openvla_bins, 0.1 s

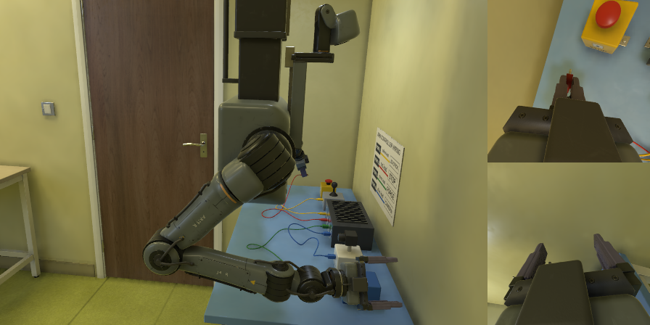R 369 295 916, 100 -2 2, 2 98 -20, 94. L 334 61 2059, 32 72 61, 5 63 -77, 11. Base. Camera 720, 2 -96 -27

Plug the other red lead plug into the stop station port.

128 128 128 128 128 128 255 132 129 130 127 134 129 1 128 128 128
